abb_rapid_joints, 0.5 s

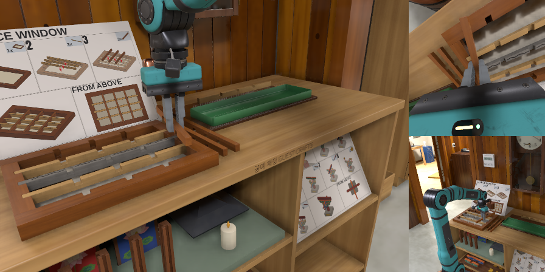R joints -28 -6 122 0 64 21, 501 231 74, 0 1 -100, -12 99 1, 11. Camera -112 325 307, 89 -23 -39, -26 -96 -4
MoveAbsJ [-27.5,-6.3,121.9,0.5,64.1,20.6], vmax, fine, tool0;
g_MoveTo 10.7;

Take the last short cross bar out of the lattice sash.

MoveAbsJ [-12.1,-9.7,125.2,0.0,64.4,25.7], vmax, fine, tool0;
g_MoveTo 0.0;
